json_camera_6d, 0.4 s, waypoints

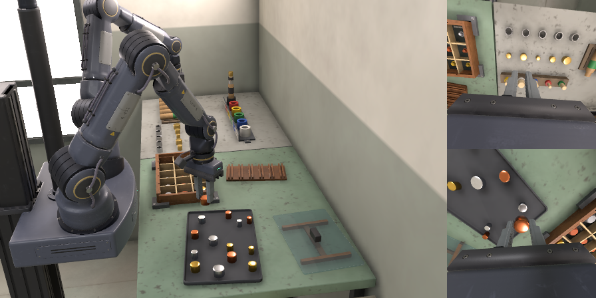R -55 139 1463, 3 91 42, -80 -23 56, 29. L -191 -183 1927, 3 90 43, -13 -42 90, 14. Base. Camera 840, -3 -90 -43
{"right": {"position": [-0.055, 0.139, 1.463], "rotation": [-0.605, 0.354, -0.713, -0.796, -0.229, 0.561], "gripper": 0.029}, "left": {"position": [-0.191, -0.183, 1.927], "rotation": [-0.991, 0.082, -0.109, -0.134, -0.422, 0.897], "gripper": 0.014}, "base": [0.000, 0.000, 0.000]}

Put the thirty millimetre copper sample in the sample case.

{"right": {"position": [-0.124, 0.087, 1.587], "rotation": [-0.605, 0.355, -0.713, -0.796, -0.235, 0.558], "gripper": 0.000}, "left": {"position": [-0.191, -0.183, 1.928], "rotation": [-0.991, 0.082, -0.110, -0.135, -0.423, 0.896], "gripper": 0.014}, "base": [0.000, 0.000, 0.000]}
